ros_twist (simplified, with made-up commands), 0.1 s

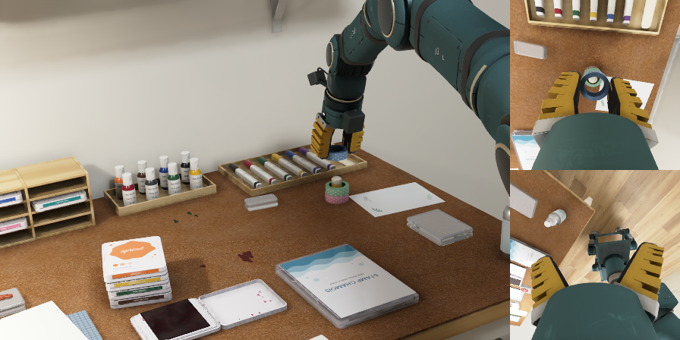R 503 100 250, 0 0 -100, 0 -100 0, 87. L 694 542 106, 24 20 -95, 64 -77 0, 38. Camera -639 235 613, 88 31 -37, 31 -95 -5

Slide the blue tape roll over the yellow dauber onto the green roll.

right_twist: {linear: {x: 0.000, y: 0.000, z: 0.000}, angular: {x: 0.00, y: 0.00, z: 0.00}}
right_gripper: {position: 0.087}
left_twist: {linear: {x: -0.005, y: -0.002, z: -0.035}, angular: {x: 0.00, y: 0.00, z: 0.00}}
left_gripper: {position: 0.030}
